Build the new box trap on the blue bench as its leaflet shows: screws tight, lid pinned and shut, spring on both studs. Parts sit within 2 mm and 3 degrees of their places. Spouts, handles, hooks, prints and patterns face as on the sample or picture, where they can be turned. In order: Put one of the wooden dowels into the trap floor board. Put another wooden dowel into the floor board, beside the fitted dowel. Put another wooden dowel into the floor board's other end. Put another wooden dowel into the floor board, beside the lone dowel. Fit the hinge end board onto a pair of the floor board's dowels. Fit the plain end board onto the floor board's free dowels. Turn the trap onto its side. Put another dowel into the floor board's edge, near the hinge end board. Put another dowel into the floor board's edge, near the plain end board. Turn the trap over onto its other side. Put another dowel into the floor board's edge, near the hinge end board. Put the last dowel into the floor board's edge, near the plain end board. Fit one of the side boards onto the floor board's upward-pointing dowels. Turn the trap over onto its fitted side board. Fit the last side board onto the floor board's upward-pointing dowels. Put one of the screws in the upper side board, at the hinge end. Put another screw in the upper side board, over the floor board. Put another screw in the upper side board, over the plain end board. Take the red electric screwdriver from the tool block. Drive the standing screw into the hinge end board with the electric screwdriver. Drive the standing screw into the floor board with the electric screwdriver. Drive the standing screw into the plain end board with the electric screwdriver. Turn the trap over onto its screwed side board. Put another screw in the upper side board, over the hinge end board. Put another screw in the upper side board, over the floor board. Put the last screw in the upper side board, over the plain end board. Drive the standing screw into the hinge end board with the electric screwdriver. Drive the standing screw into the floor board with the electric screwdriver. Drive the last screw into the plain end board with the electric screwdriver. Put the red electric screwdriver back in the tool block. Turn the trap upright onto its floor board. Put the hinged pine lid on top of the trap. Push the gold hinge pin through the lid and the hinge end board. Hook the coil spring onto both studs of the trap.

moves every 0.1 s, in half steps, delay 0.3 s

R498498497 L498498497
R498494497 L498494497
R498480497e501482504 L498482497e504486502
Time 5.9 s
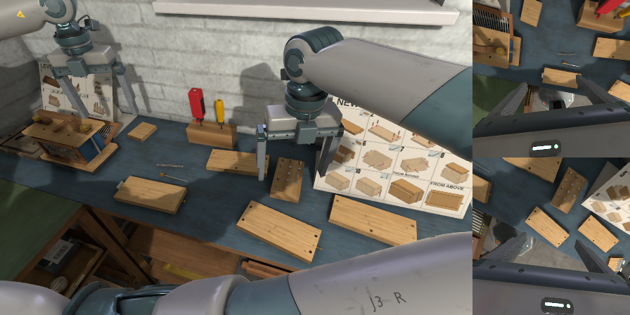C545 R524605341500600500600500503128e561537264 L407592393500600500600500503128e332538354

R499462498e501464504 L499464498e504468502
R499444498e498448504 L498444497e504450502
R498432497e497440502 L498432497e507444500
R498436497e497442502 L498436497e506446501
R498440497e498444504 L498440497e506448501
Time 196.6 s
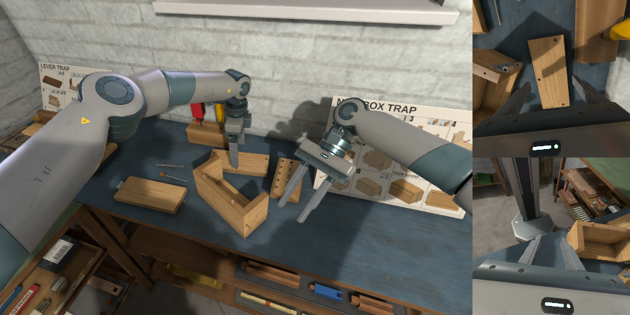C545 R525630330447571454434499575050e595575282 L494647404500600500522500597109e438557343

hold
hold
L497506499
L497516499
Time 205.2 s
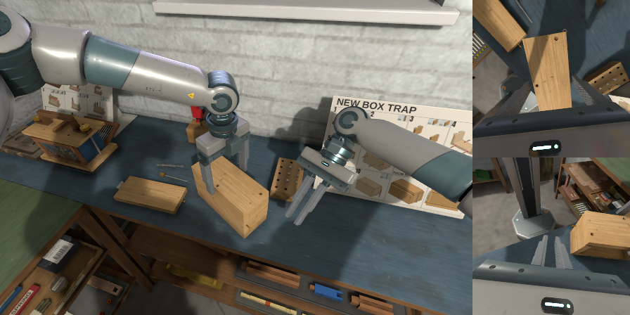C545 R526634329448573455435500576019e596576281 L486628359499600500575501566109e409530341

R521528657545524434500e410446560 L380466477e388478474
R522524647545524440500e412460553 L355482471e366490467
R517514614537518454500 L350502468e362504466
R514508580529514467500 L363518468e373518469
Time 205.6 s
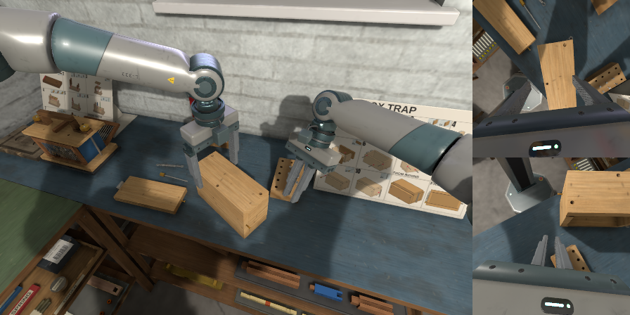C545 R529640353473594477445505584019e586567290 L477618357500600500575500566109e401524339

R508504544 L395526476
L429522484
L463514489
R504500499502500499500
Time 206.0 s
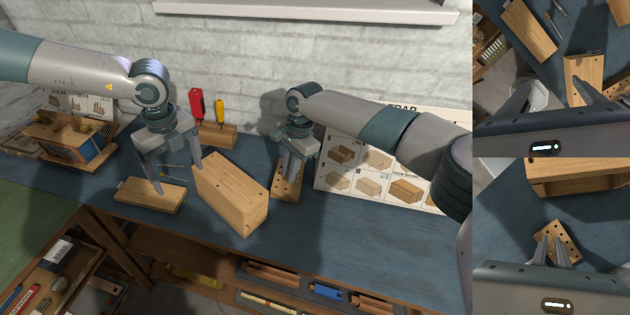C545 R532642371497600498455501589019e574561297 L453619353500600500575500566109e378523333

hold
hold
hold
hold
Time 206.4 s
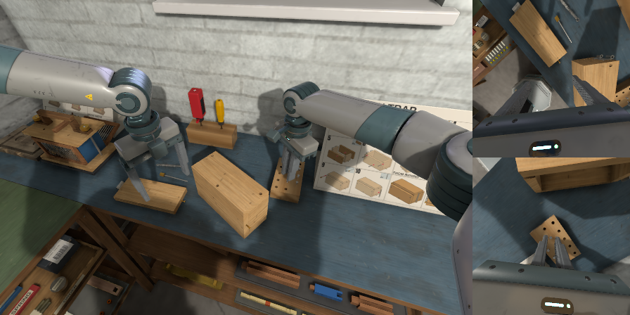C545 R532643373499600500456500590019e572561298 L446621351500600500575500566109e369526330

hold
L504498499
hold
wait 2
R503508495
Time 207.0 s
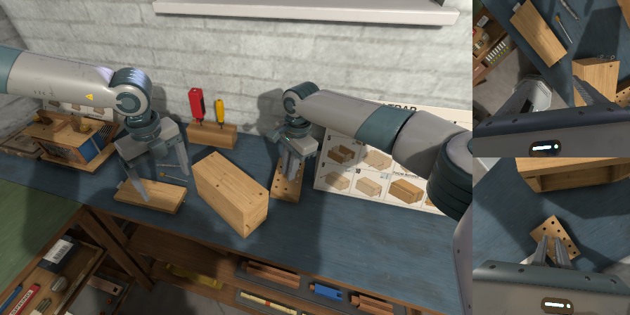C545 R532643373500600500456500590019e572561298 L446621352500600500575501566109e369526330

R503516495500502500500
R504526494
R503530497
R503528497
R501524497
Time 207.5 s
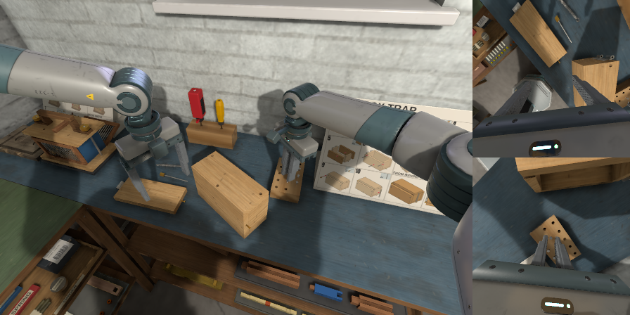C545 R532644373499600500456500590019e572562298 L447621352500600500575501566109e369526330

hold
hold
hold
R501498497500500500481
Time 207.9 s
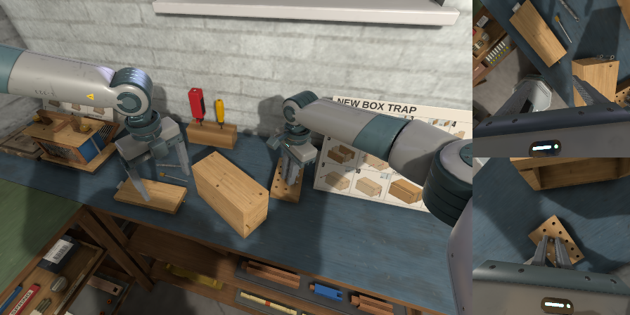C545 R533649373500600500456500590019e572565298 L447621352500600500575501566109e369526330

hold
hold
hold
hold
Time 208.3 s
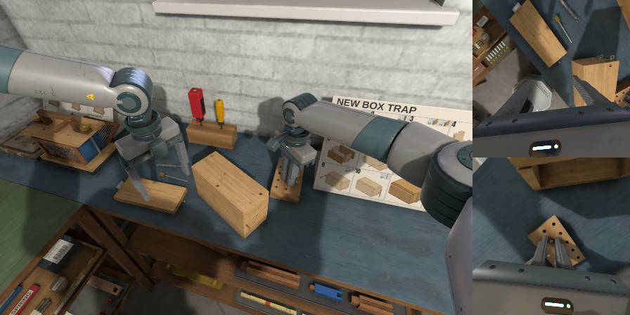C545 R533650373500600500456500590017e572565298 L447621352500600500575501566109e369526330

hold
R501486496
R501470496
R501442497
R499422496
R494416494e492454503
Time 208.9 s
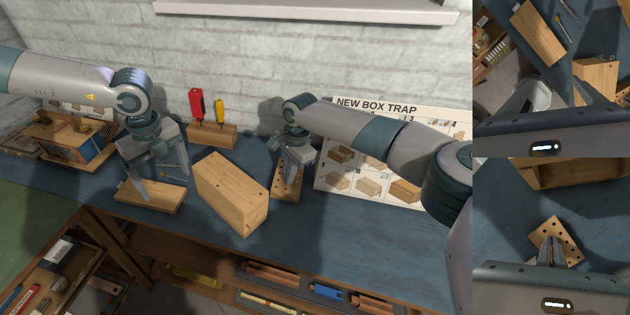C545 R533649373500600500456500590006e572565298 L447621352500600500575501566109e369526330

R482420491
R458428482
R432428472
R408422464
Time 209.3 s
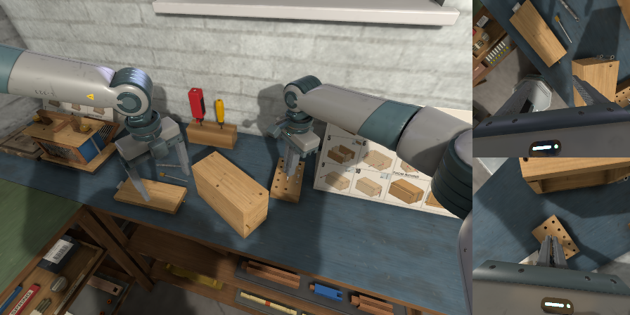C545 R532637372500600500456500590006e573559297 L447621352500600500575501566109e369526330

R393416458e456448513
R393418458e451448512
R403424461
R427442470
